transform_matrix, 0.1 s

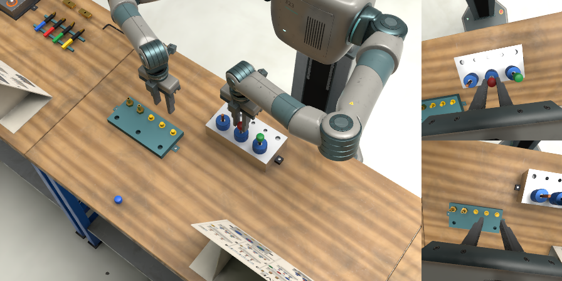R 553 -241 161, 0 0 -100, 0 100 0, 48. L 454 -5 140, 0 0 -100, 3 100 0, 24. Base. Camera 1227 569 1701, -37 -34 -86, -62 78 -4
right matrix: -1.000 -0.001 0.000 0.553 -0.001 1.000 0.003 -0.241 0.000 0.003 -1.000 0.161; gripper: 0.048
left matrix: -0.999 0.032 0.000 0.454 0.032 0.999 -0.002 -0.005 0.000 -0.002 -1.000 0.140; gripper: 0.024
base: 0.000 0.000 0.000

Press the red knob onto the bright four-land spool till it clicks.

right matrix: -1.000 -0.001 0.000 0.553 -0.001 1.000 0.001 -0.241 0.000 0.001 -1.000 0.162
left matrix: -0.999 0.032 0.004 0.453 0.032 0.999 -0.001 -0.005 -0.004 -0.001 -1.000 0.139; gripper: 0.000
